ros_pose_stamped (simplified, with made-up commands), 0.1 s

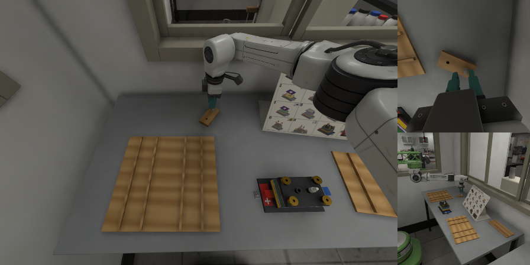R 941 152 78, 0 0 -100, 100 5 0, 24. Base. Camera 511 197 524, 52 2 -85, 3 -100 0
pose: {position: {x: 0.9413, y: 0.1517, z: 0.0775}, orientation: {x: 0.688, y: 0.726, z: 0.001, w: 0.000}}
gripper: {position: 0.0243}
base: {forward: 0.0000, left: 0.0000, turn_left: 0.000}

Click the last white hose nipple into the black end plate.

pose: {position: {x: 0.9437, y: 0.1448, z: 0.0661}, orientation: {x: 0.688, y: 0.725, z: 0.001, w: 0.001}}
